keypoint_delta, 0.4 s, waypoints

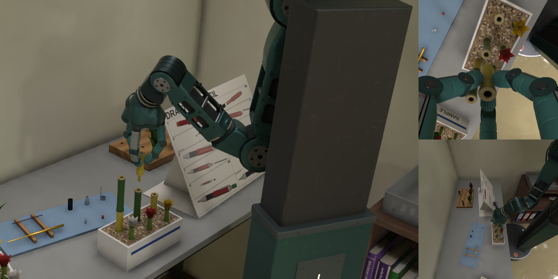R -85 747 1424, 0 100 0, 69 0 -73, 13, tips 0 -16 151, 12 7 151, -13 7 151. Base. Camera 988, 4 43 90, 100 -10 0

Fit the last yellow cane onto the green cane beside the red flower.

R499515504509500490492500509t500506497i491495495m508495495 B500500500
